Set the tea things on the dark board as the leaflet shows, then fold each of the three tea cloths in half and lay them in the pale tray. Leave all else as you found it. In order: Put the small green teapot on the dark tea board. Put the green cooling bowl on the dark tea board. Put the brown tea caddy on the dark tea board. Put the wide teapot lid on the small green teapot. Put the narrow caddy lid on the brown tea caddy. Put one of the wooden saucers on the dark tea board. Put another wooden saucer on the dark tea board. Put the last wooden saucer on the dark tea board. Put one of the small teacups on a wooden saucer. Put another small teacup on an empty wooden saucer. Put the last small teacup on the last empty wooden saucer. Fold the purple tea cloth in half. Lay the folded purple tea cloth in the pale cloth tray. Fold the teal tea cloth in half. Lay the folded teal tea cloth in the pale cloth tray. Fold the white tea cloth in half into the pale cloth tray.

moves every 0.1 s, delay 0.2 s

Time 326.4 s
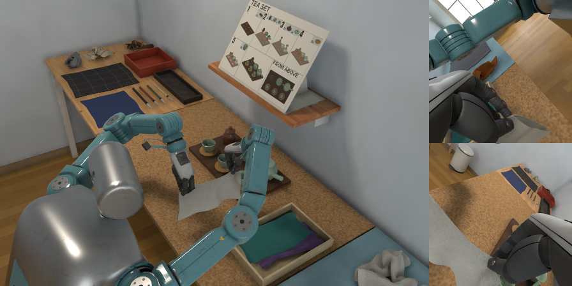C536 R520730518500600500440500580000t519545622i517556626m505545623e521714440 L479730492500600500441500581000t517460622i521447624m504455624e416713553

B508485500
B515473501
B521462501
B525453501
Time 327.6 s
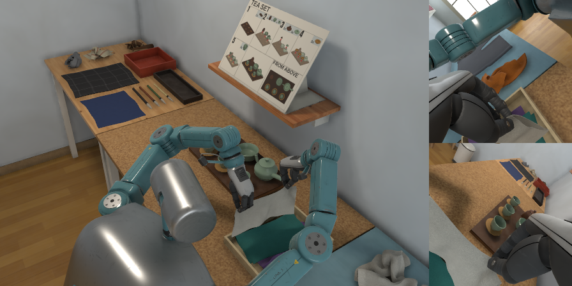C536 R567730501500600500440500580000t519545622i517556626m505545623e569714422 L526730474500600500441500580000t517460622i521447624m504455624e463713534

hold
hold
hold
hold
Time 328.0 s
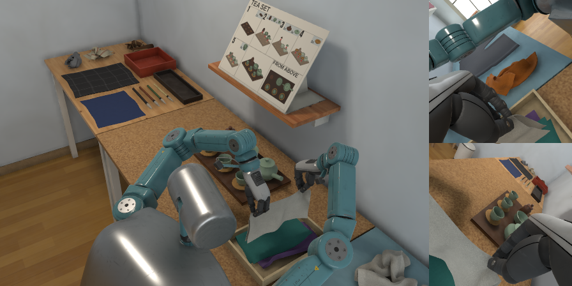C536 R576730498500600500440500580000t519545622i517556626m505545623e578714419 L535730470499600500440500580000t517460622i521447624m504455624e472713531

hold
hold
hold
R500500500 L500500500
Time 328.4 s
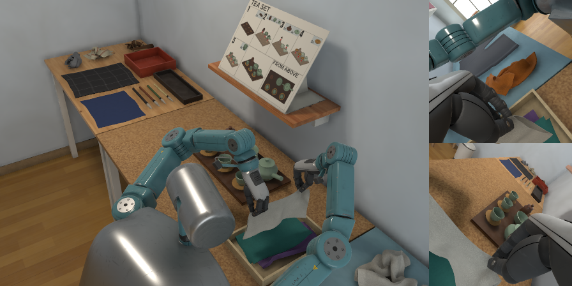C536 R575730498500600500440500580000t519545622i517556626m505545623e578714419 L535730471500600500440500580000t517460622i521447624m504455624e472713531

hold
hold
hold
hold
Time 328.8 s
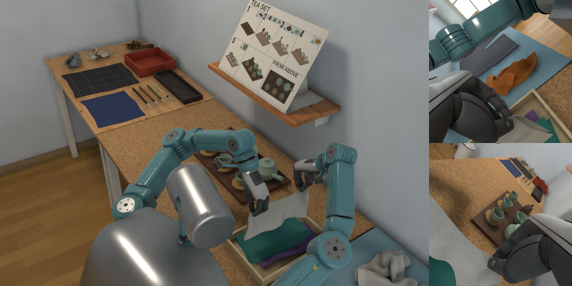C536 R575730498500600500440500580000t519545622i517556626m505545623e578714419 L535730471500600500440500580000t517460622i521447624m504455624e472713531

hold
hold
hold
hold
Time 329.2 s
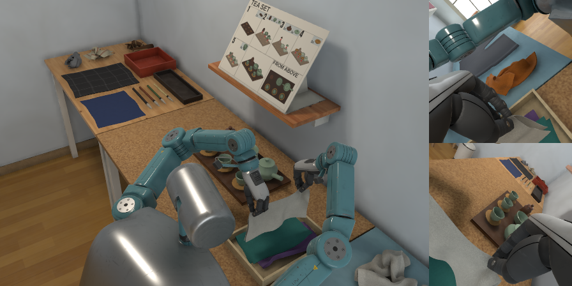C536 R575730498500600500440500580000t519545622i517556626m505545623e578714419 L535730471500600500440500580000t517460622i521447624m504455624e472713531

hold
hold
hold
hold
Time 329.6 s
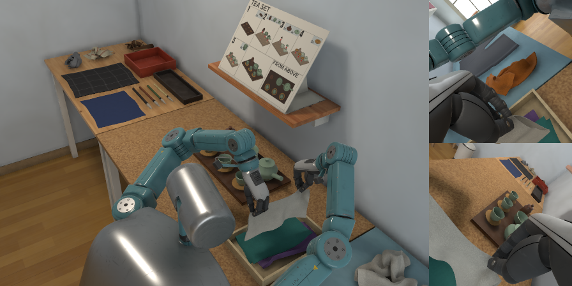C536 R575730498500600500440500580000t519545622i517556626m505545623e578714419 L535730471500600500440500580000t517460622i521447624m504455624e472713531

hold
hold
hold
hold
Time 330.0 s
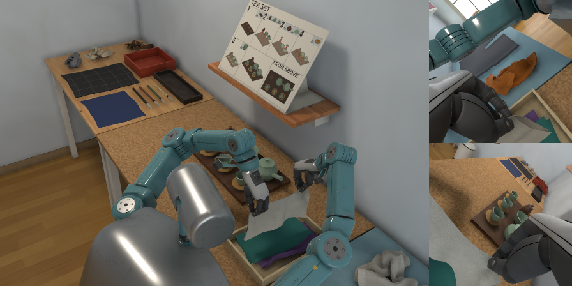C536 R575730498500600500440500580000t519545622i517556626m505545623e578714419 L535730471500600500440500580000t517460622i521447624m504455624e472713531

R503501497 L502500497
R505501494 L505501493
R508502490 L508502490
R509502489 L510503488
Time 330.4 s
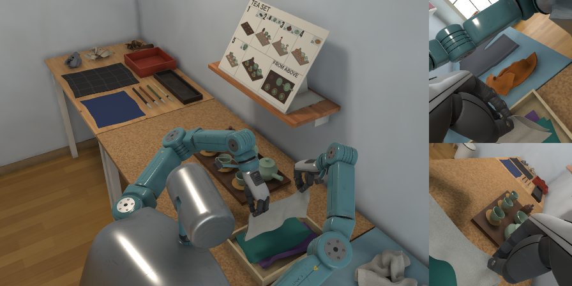C536 R576731497500600500440500580000t519545622i517556626m505545623e578714419 L535730470500600500440500580000t517460622i521447624m504455624e472713531

R510502487500501500500 L511503487
R510503487 L511503486
R510503487 L510503486
R509504488 L510503487
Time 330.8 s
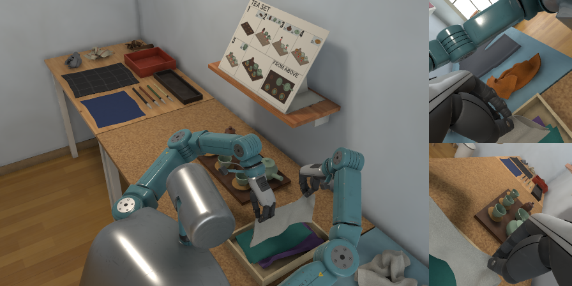C536 R579731492500600500440500580000t519545622i517556626m505545623e581716415 L539732465499600500440500580000t517460622i521447624m504455624e477712528

R508504488 L509503487
R508503488 L508504487500500499500
R508503488 L508504487
R508504489 L508505487
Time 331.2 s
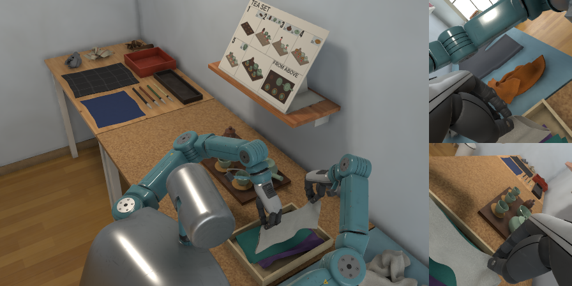C536 R583733487500600500440500580000t519545622i517556626m505545623e585718410 L544733459499600500440500580000t517460622i521447624m504455624e482712525

R507505489 L508505488e507495493
R506505491 L507505490e507496493
R505505493 L505505492
R504506496 L503505495
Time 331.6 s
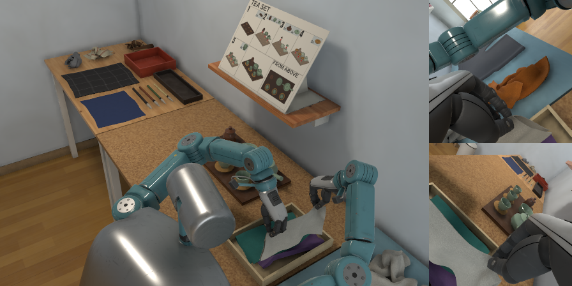C536 R586735482500600500440500580000t519545622i517556626m505545623e588720406 L547735454500600500440500580000t517460622i521447624m504455624e486711522

R502507498 L501506498
R500506500 L500506500
R499506501 L499507501
R499508502 L499508501
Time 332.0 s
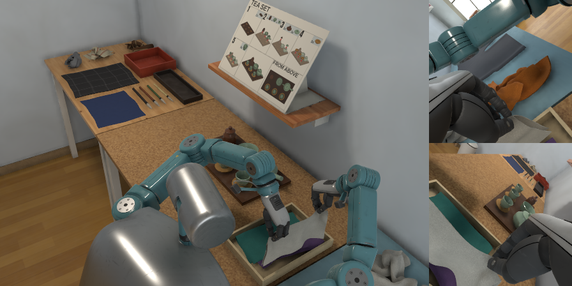C536 R587737481500600500440500580000t519545622i517556626m505545623e589722403 L548737453500600500441500580000t517460622i521447624m504455624e487712521

R499509502 L499508502
R498509502 L498508503
R497509504 L496509504
R496510506 L495511506
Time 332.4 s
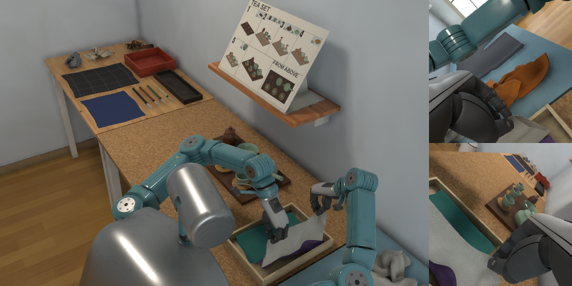C536 R587741481500600500440500580000t519545622i517556626m505545623e589724403 L548740453500600500440500580000t517460622i521447624m504455624e487714522

R495512509e499502504 L494512509499500500500
R494513511499500499500 L493513511499500499500
R492514512 L492514513498500499500
R491515513499500499500 L490515514498500499500
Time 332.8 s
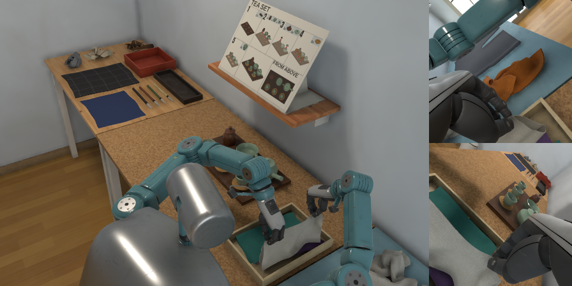C536 R585745484500600500440501580000t519545622i517556626m505545623e589726404 L546745456501600499440501580000t517460622i521447624m504455624e485717525

R491515513 L490515514498500499500
R492514512499500499500 L491514513498500498500
R493514512 L492514512
R493514512499500499500 L492514512499500499500
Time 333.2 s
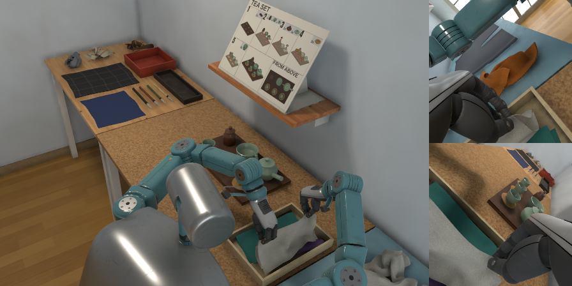C536 R581751489502600498440503580000t519545622i517556626m505545623e587728407 L542751462503600496441505580000t517460622i521447624m504455624e478723530

R493515511 L492515512499500499500e483509509
R493516511499500499500 L492515512498500499500
R492515511 L492515511
R492514511 L492514511498500499500
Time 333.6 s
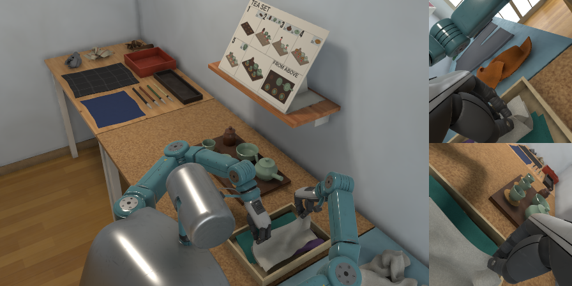C536 R578757494503600496440505580000t519545622i517556626m505545623e585730411 L539758467505600494441507580000t517460622i521447624m504455624e471728534

R493512510499500499500 L492512511
R494510510 L493510511
R494508510 L493508510499500499500
R494507510 L493507510
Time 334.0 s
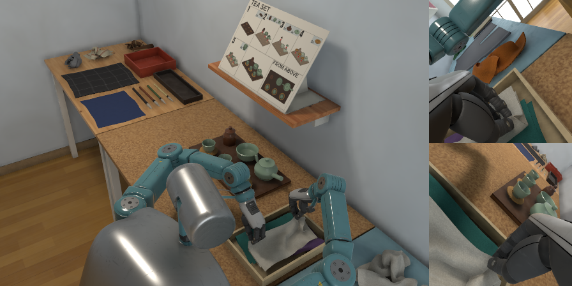C536 R575763499504600495441506580000t519545622i517556626m505545623e583732415 L535763471506600492441510580000t517460622i521447624m504455624e464733536

R494506508499500499500 L494505509499500499500
R496504506 L495504507499500500500
R498502504
L499501501
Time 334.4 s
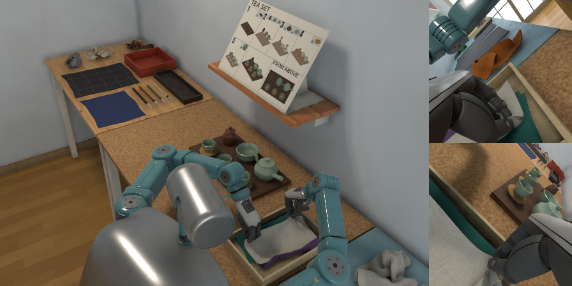C536 R573766502505600494441508580000t519545622i517556626m505545623e580733419 L533766475508599491441512580000t517460622i521447624m504455624e459736538

R500500500
hold
hold
R499500502 L498500502
R498500504501500501500 L497500504
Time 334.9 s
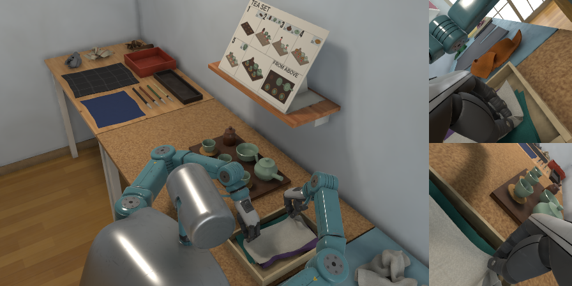C536 R572766503505600494441508580000t519545622i517556626m505545623e580733420 L532766476507599490441512580000t517460622i521447624m504455624e458736538

R497500505 L497501505
R497501505t499518491 L497501504m501507496
R498501504t498511495i503486494m499502500 L497500503t500488495i499507497m500501498
R498500503t497496500i504499498m500510501 Lt499501500i499496500m500489500
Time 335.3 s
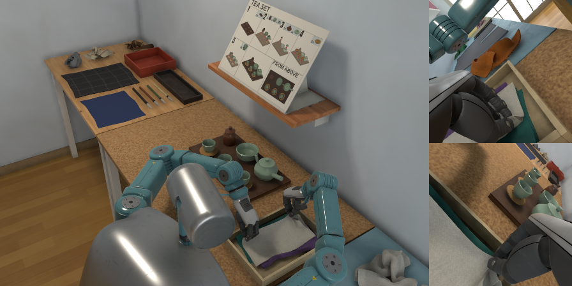C536 R572766504504600495441506580000t519545622i517556626m505545623e579733421 L532766477507599490441512580000t517460622i521447624m504455624e456737538

Rt496485502i502507499m499516502 L499499501t498510502i500489501m500483501
R499499501t495483503i502508500m500517503 Lt498512503i500489502m500484501
Rt497486502i501508500m499513502 L500500502m500489501
R499499501t499495501m500506501 L499500502t500504501
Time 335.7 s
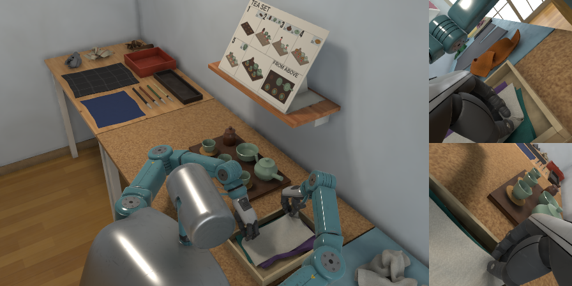C536 R571766505504600495441506580006t517537623i520559625m504556624e578733422 L531766478507599490441512580009t516465623i521440624m504442625e455737539

R498499503i500501500 L498499503m500499500
R497499504 L497498503
R497498505501500501500 L497498505501500501500
R497498506i500499500 L497498506
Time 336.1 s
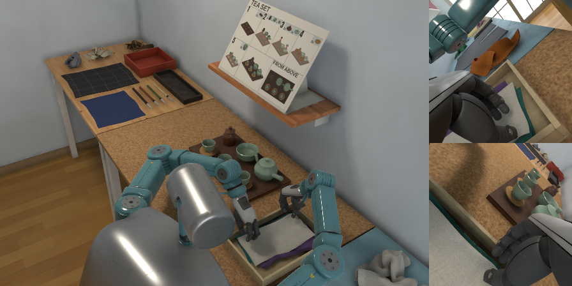C536 R570766506504600495441506580022t515528625i521565625m504565625e577733423 L530766479507599490441512580022t515471625i521435626m504435625e454737539

R496497505 L497497505502500501500
R497496504501500500500t500498500i500502500m500502500 L497496504502500501500t500502500i500498500m500498501
R498494503t500492500i500508500m500508500 L498494503502500501500t500507500i500493500m500492501
R499492503501500501500t500487500i500513500m500513500 L499492503502500502500t500513500i500487500m500487500
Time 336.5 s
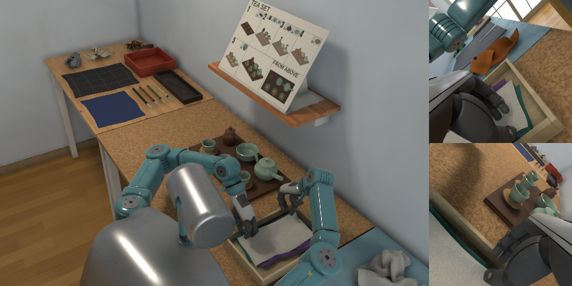C536 R569765508503600496440505580022t515528625i521565625m504565625e576732425 L529765481506600492441510580022t515472625i521435626m504435625e453736539

R498489502501500501500t500487500i500513500m500513500 L499489502502500502500t500513500i500487500m500487500
R499486501501500501500e499489500 L499486501502500502500e503487500
R499484501501500501500 L500484500502500501500m500496500
R500482500 L500483500502500501500
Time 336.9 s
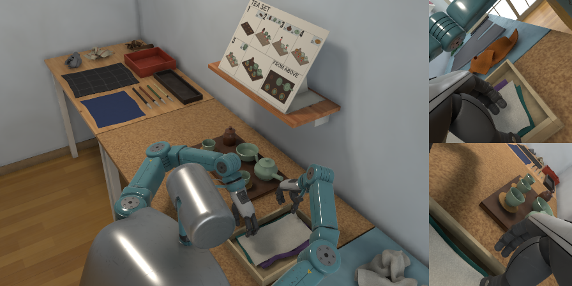C536 R568761509502600497440503580048t515516625i521578625m504578626e575731425 L528761482503600495441506580047t515484625i521422626m504422626e454733539

R501482499501500501500 L501482498
R503480497 L503479496501500501500
R505478493 L504477494502500501500
R506476491501500500500 L505476492502500501500
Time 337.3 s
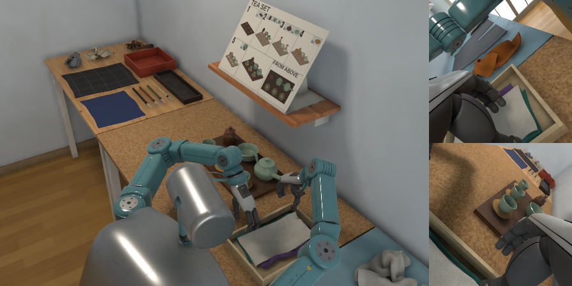C536 R568753509501600499440501580052t515513625i521580625m504580625e575726426 L528754482502600497441503580052t515486625i521420626m504420626e456728539

R506476490 L506477491
R506478491 L507479490501500501500
R505482492 L506482491
R504487494 L504486493
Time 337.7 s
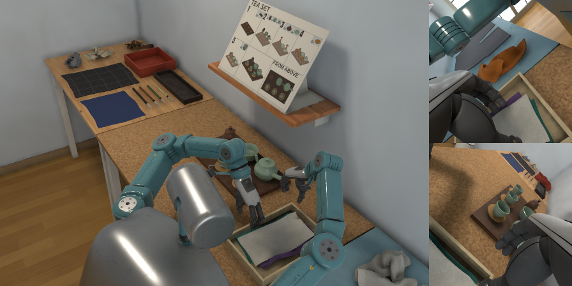C536 R570745506501600500440500580052t515513625i521580625m504580625e576722424 L530745479501600499441501580052t515487625i521420626m504420626e462722537

R502493496 L502493497e502492498
R501497499 L501498499
hold
hold
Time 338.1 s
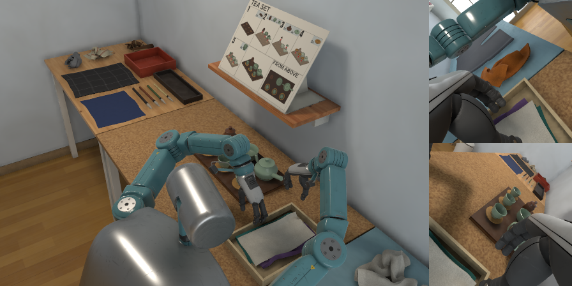C536 R572739504501600500440501580052t515513625i521580625m504580625e576719423 L532739476500600500441500580052t515487625i521420626m504420626e466718535

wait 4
R499501500
hold
hold
hold
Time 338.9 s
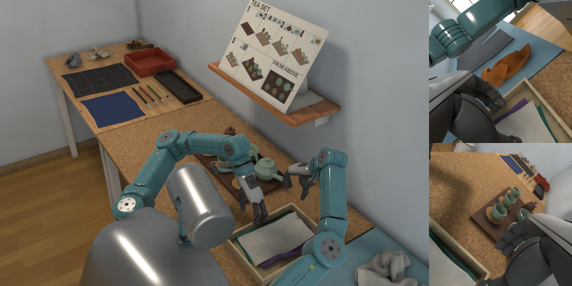C536 R572739504501600500440501580052t515513625i521580625m504580625e576719423 L532739476500600500441500580052t515487625i521420626m504420626e465717535

B498503500
B493509500
B485518500
R499499501 B478528500
R499499501500500500500 B471536501
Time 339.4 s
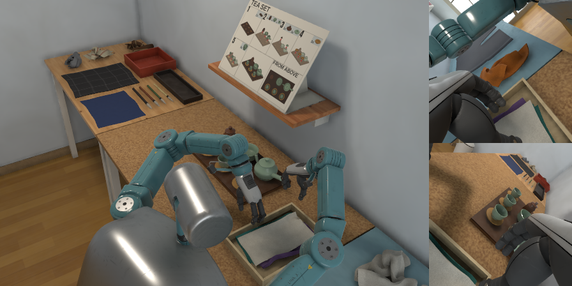C536 R569739504500600500440500580052t515513625i521580625m504580625e574719423 L529739477500600500441500580052t515487625i521420626m504420626e463718535

B466542501
B462547501
B460550500
R499500500 B460550500
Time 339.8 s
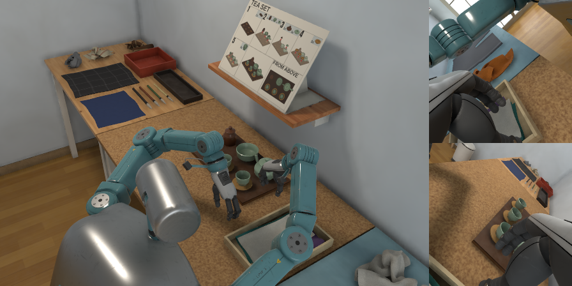C536 R548739508500600500440500580052t515513625i521580625m504580625e555719427 L508739481500600500440500580052t515487625i521420626m504420626e445717538

B461549501
B463546501
B467541501
B472535500
